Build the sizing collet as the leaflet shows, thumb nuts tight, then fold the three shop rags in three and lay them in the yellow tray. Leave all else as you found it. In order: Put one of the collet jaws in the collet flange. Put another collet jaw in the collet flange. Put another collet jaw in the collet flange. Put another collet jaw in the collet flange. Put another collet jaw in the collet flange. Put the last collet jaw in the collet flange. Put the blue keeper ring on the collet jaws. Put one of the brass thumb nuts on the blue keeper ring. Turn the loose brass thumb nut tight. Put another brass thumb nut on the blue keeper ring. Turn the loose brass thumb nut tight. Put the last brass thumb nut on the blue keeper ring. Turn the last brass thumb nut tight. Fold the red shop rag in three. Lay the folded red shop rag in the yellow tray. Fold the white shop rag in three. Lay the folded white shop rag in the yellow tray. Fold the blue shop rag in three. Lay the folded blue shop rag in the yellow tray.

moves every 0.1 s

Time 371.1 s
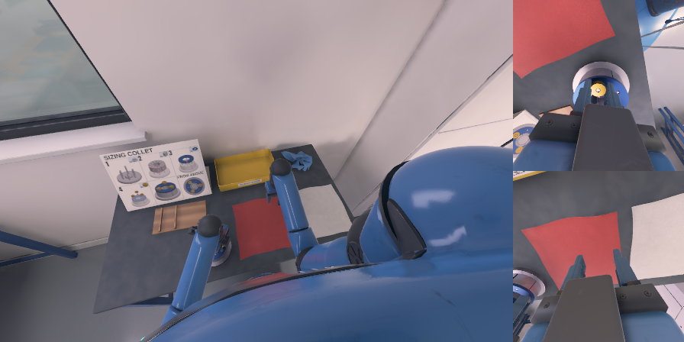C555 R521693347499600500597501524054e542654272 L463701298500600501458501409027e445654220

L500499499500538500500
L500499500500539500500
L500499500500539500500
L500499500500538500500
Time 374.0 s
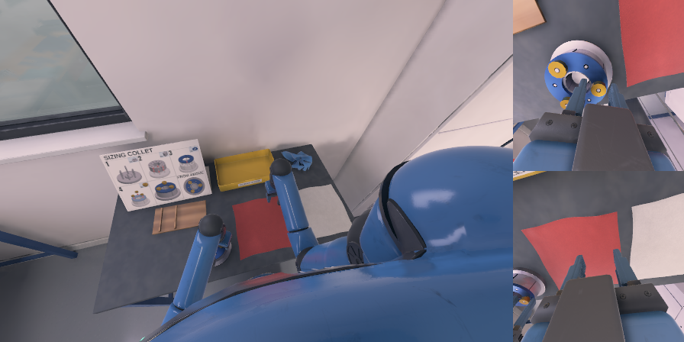C555 R521693347499600500597501524054e542654272 L463702298498600500599502485042e445654221

L500499500500448500500
L500499499500464500500
L500500499500485500500
hold
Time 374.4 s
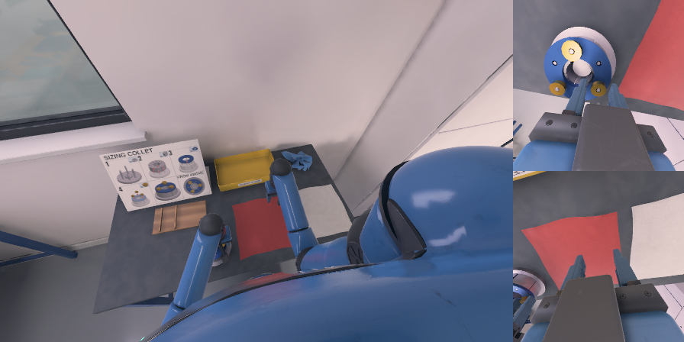C555 R521693347499600500597501524054e542654272 L463701298498600500596502528042e445654221

hold
hold
L501500500500500500496
hold
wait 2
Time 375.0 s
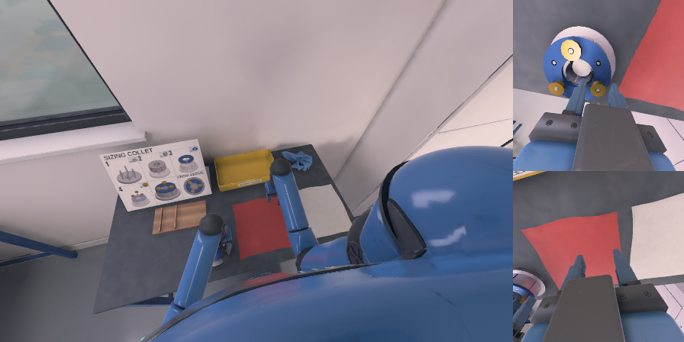C555 R521693347499600500597501524054e542654272 L463702298498600500596502528042e445654221

hold
L500499499500500500496
hold
L500500500500500500496
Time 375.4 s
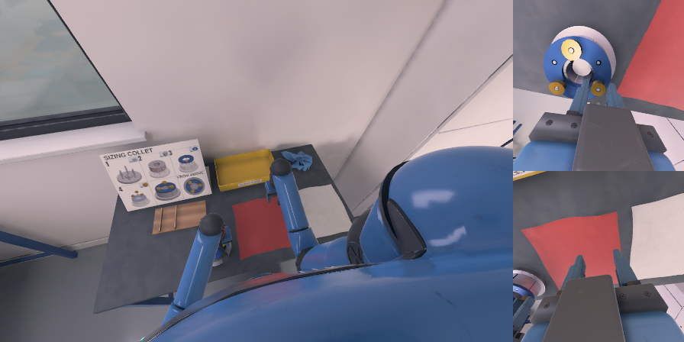C555 R521693347499600500597501524054e542654272 L463701298498600500596502528034e445654221

hold
L500500500500500500496
hold
L500500500500500500496
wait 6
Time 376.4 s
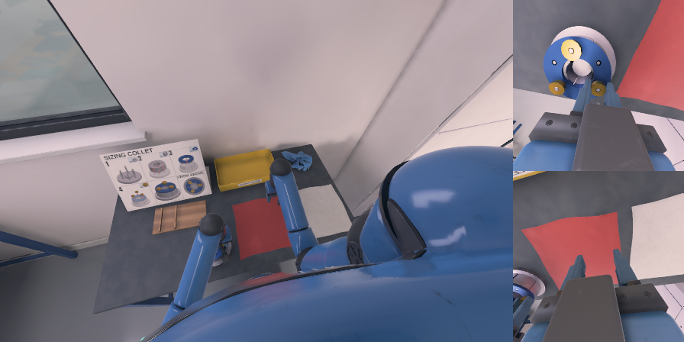C555 R521693347499600500597501524054e542654272 L463702298498600500596502528027e445654221

L500500500500505500500
L500500500500520500500
L500500500500534500500
L500500500500538500500
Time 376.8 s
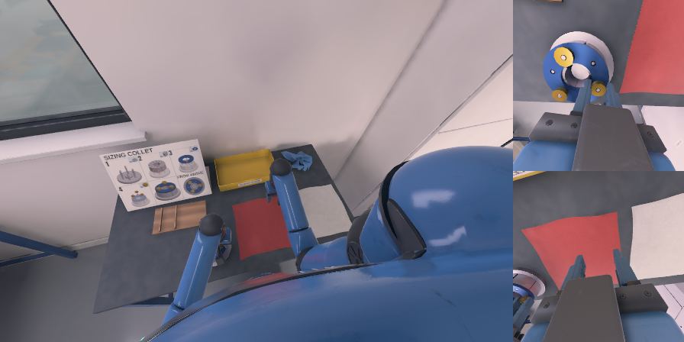C555 R521693347499600500597501524054e542654272 L463702298498600500600502500027e445654221

L500500500500538500500
L500500500500539500500
L500500500500539500500
L500500500500539500500
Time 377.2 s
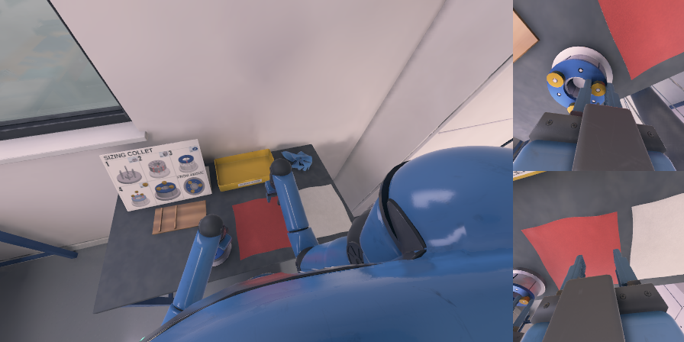C555 R521693347499600500597501524054e542654272 L463702298498600501583502444027e445654220

L500500500500539500500
L500500500500539500500
L500500500500538500500
L500500500500538500500
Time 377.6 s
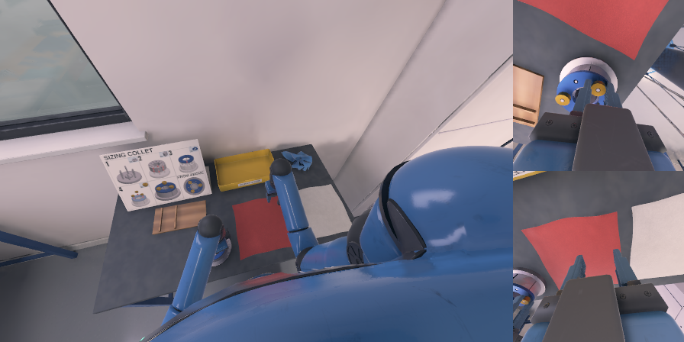C555 R521693347499600500597501524054e542654272 L463702298500600502537502407027e445654220

L500500500500539501500
L500500500500539501500
L500500500500539500500
L500500500500539500500
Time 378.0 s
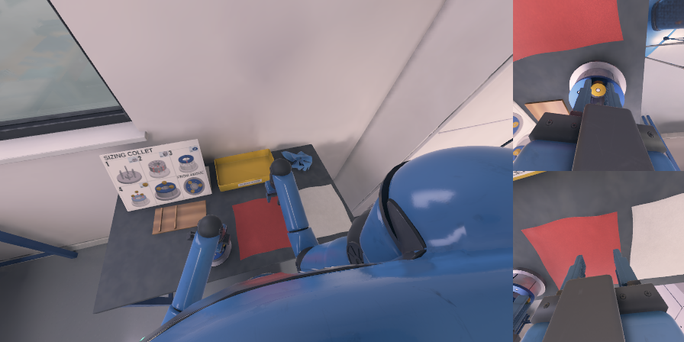C555 R521693347499600500597501524054e542654272 L463702298500600502478502403027e445654220

L500500500500539500500
L500500500500538500500
L500500500500538500500
L500500500500539500500
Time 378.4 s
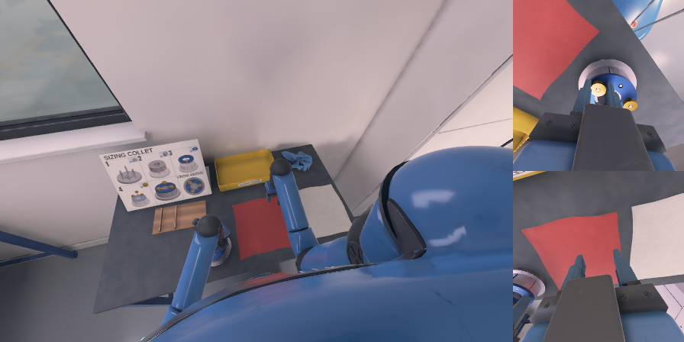C555 R521693347499600500597501524054e542654272 L463702298501600501427502432027e445654220

L500500500500539501500
L500500500500534501500
L500500500500519500500
hold
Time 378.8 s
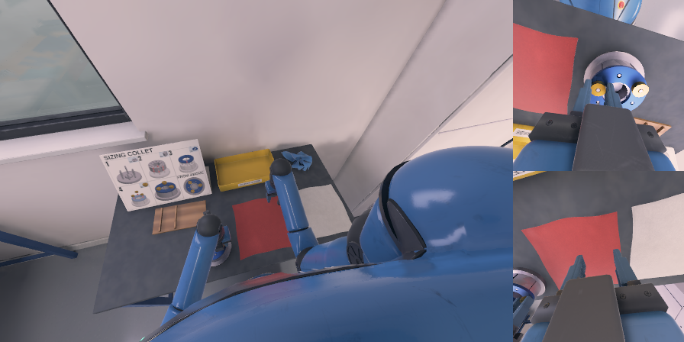C555 R521693347499600500597501524054e542654272 L463702298501600501404501472027e445654220

hold
L500500500500500500515
hold
hold
hold
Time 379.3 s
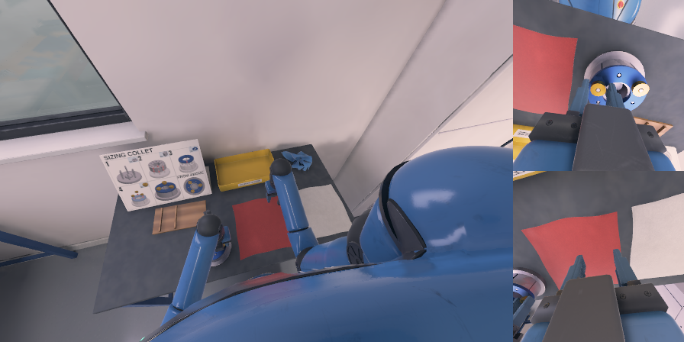C555 R521693347499600500597501524054e542654272 L463702298501600501404501472041e445654220

hold
hold
L500499500500493500500
L500499500500473500500
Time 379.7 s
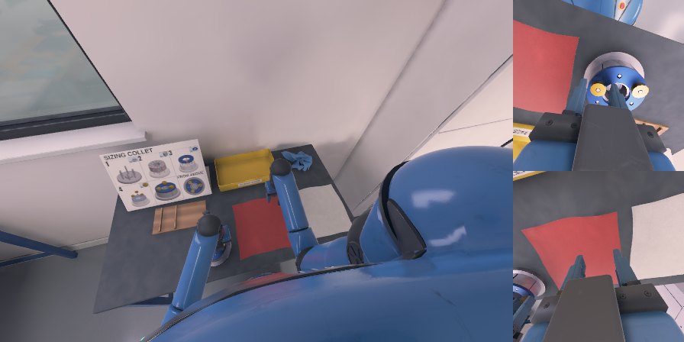C555 R521693347499600500597501524054e542654272 L463702298501600501407501462042e445654220

L500500500500455500500
L500500500500448500500
L500500500500447500500
L500500500501447500500
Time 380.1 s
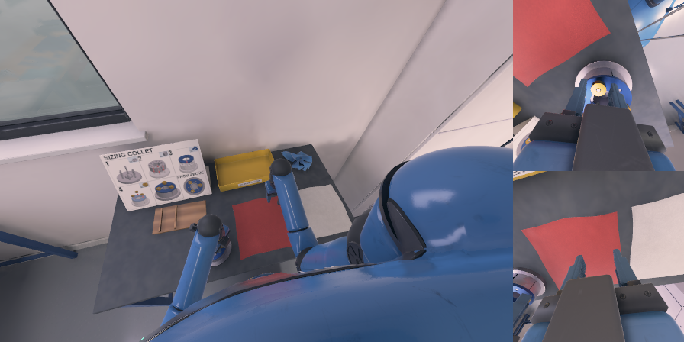C555 R521693347499600500597501524054e542654272 L463702298500600501453501412042e445654220

L500500500501447500500
L500500499500447500500
L500500500500447500500
L500499500500447500500
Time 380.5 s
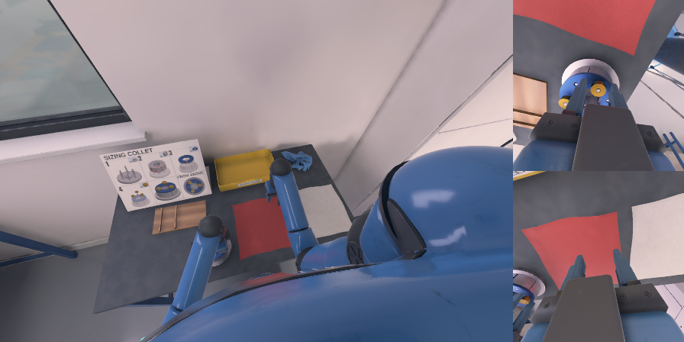C555 R521693347499600500597501524054e542654272 L463702298498600502541502409042e445654220

L500499500500447499500
L500500500500448499500
L499500500500448500500
L499500499500447500500
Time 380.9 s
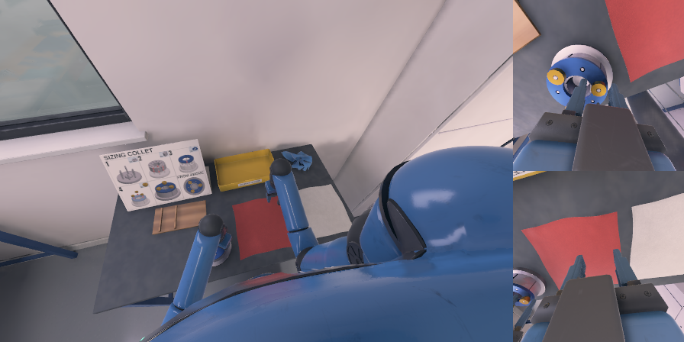C555 R521693347499600500597501524054e542654272 L463702298498600501594502467042e445654221

L500500499500447500500
L501500499500449500500
L501499500500465500500
hold
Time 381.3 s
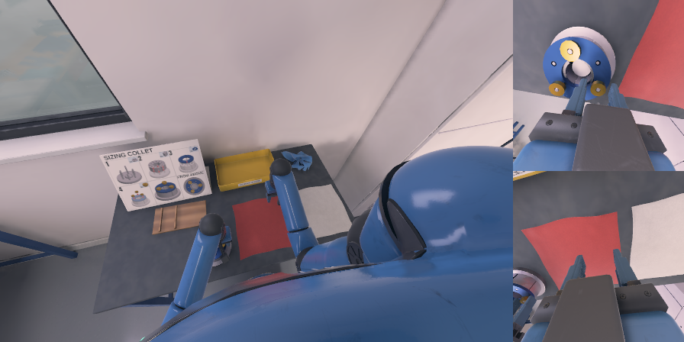C555 R521693347499600500597501524054e542654272 L463702298498600499596502528042e445654221

L499500500500498500500
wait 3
L500500500500500500496
hold
hold
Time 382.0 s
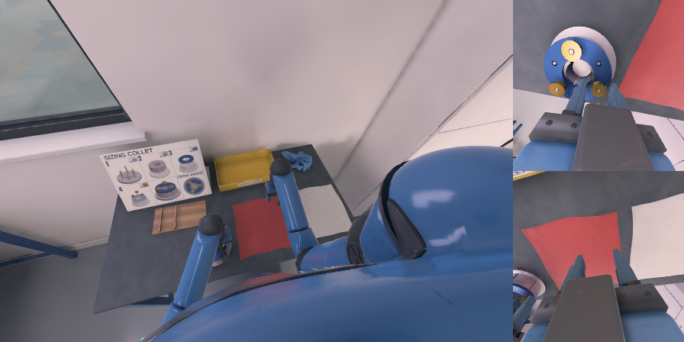C555 R521693347499600500597501524054e542654272 L463702298498600499596502528042e445654221

hold
hold
L500499500500500500496
hold
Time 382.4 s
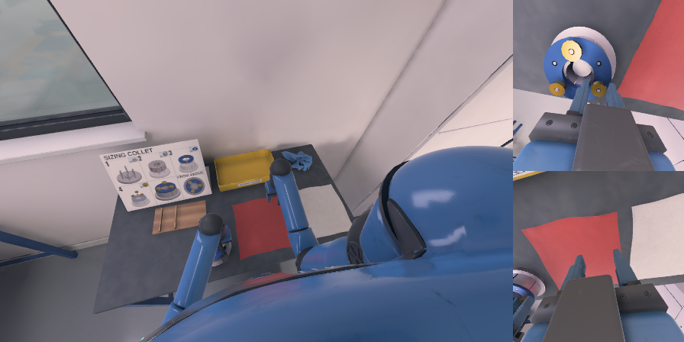C555 R521693347499600500597501524054e542654272 L463702298498600499596502528034e445654221

L500500500500500500496
hold
L500500499500500500496
hold
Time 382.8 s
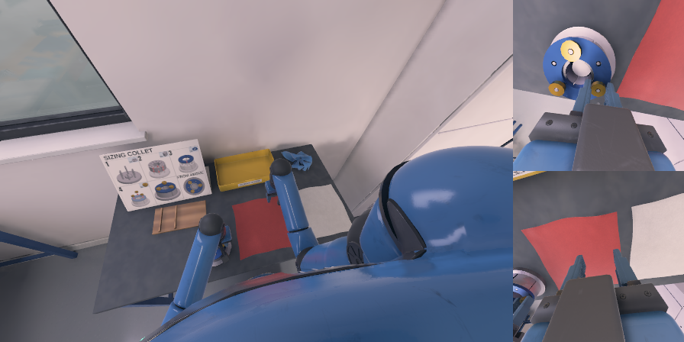C555 R521693347499600500597501524054e542654272 L463702298498600499596502528028e445654221

L500500499500500500496
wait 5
L500499500
hold
hold
L500500500500506500500
L500500500500521500500
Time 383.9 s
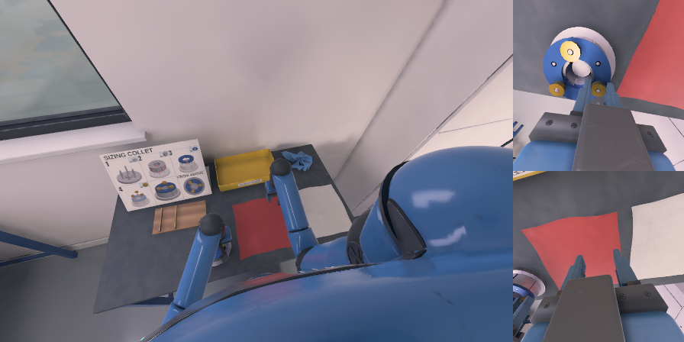C555 R521693347499600500597501524054e542654272 L463702298498600499596502527027e445654221

L500500500500534500500
L500500500500538500500
L500500500500539500500
L500500500500539500500
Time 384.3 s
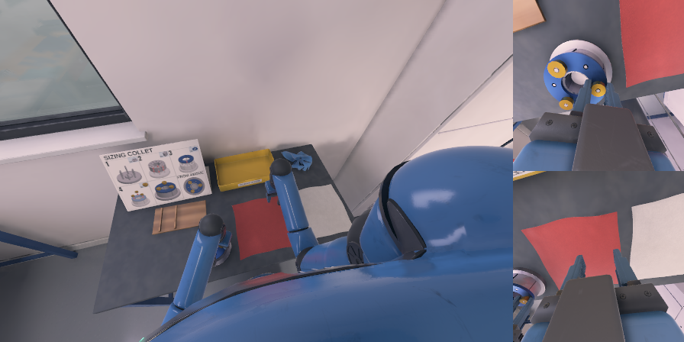C555 R521693347499600500597501524054e542654272 L463702298498600500595502469027e445654221

L500500500500538500500
L500500499500538501500
L500500499500539501500
L500500500500539500500
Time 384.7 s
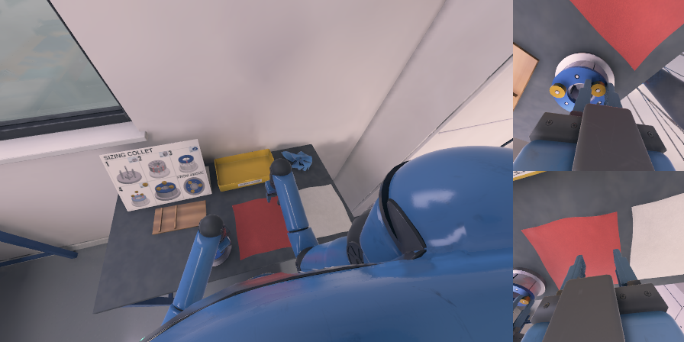C555 R521693347499600500597501524054e542654272 L463702298498600501562502421027e445654220

L500499500500539500500
L500499500500539500500
L500499500500539500500
L500499500500538500500
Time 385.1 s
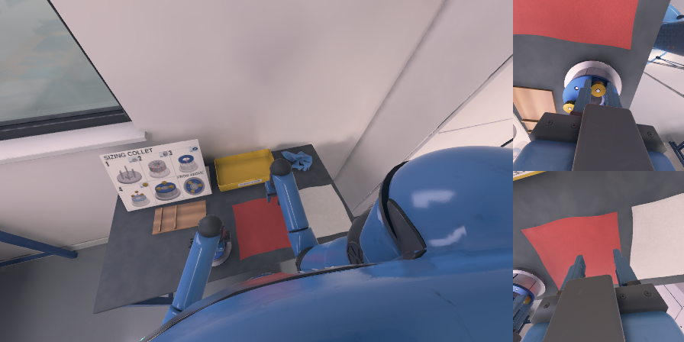C555 R521693347499600500597501524054e542654272 L464702298500600502506502400027e445654220

L500499500500538501500
L500499500500539501500
L500499500500539500500
L500499500500539500500
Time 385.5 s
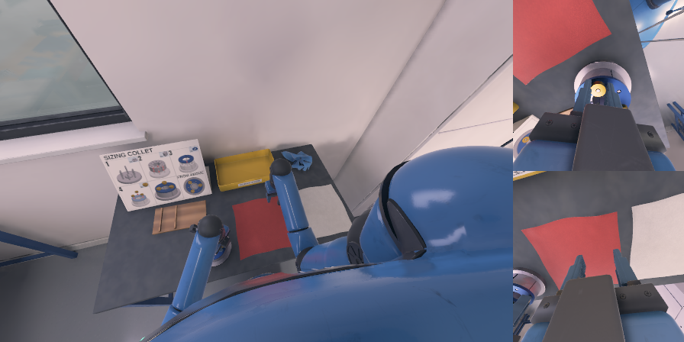C555 R521693347499600500597501524054e542654272 L463702298500600501449501414027e445654220

L500499500500539500500
L500500500500538500500
L500500500500538500500
L500500500500533500500
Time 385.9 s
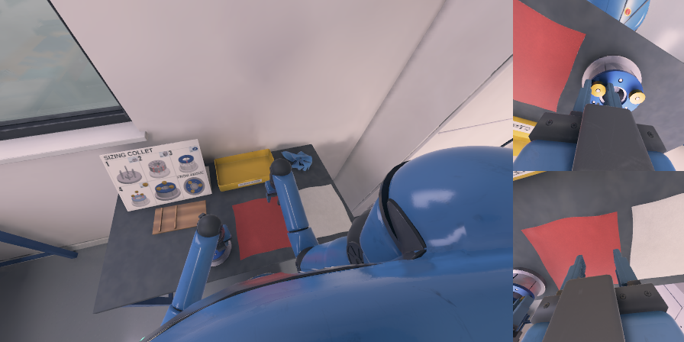C555 R521693347499600500597501524054e542654272 L463702298501600501409501457027e445654220

L500499500500517500500
L500499500500505500500
hold
hold
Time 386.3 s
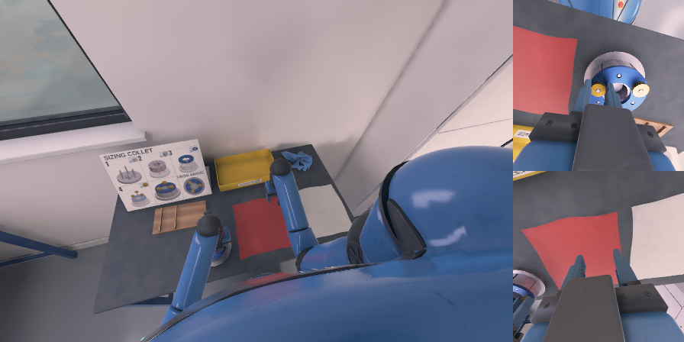C555 R521693347499600500597501524054e542654272 L463702298501600501404501472027e445654220

L500500500500500500515
hold
hold
hold
hold
